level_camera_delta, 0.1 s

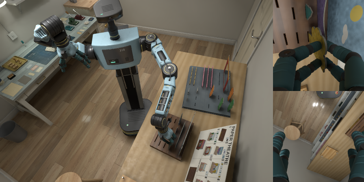R -383 533 601, 0 100 0, 100 0 8, 112, tips 19 -66 131, 19 66 131, -19 66 131, -19 -66 131. L 78 1004 359, 28 95 -15, 82 -32 -48, 0, tips 19 13 131, 19 -2 127, -19 -1 127, -19 14 132. Base. Camera 1162, -10 79 60, 99 13 0

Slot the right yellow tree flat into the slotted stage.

R500500500500500500500i500500500m500500500 L500500500500500500501t500496499i500505498m500505497r500495499 B500500500
